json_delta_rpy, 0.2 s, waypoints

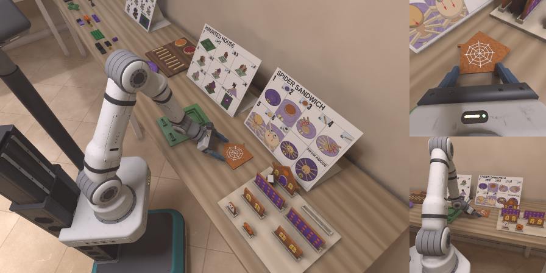R 504 215 6, 75 -18 -64, -24 -97 0, 88. Base. Camera 433 -427 912, -1 62 -78, 100 -5 -5

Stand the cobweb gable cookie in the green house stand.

{"arm": {"position": {"x": 0.1, "y": 0.0, "z": 8.8}, "rotation": {"roll": 0.3, "pitch": -0.1, "yaw": 0.1}, "grip": 0.72}}
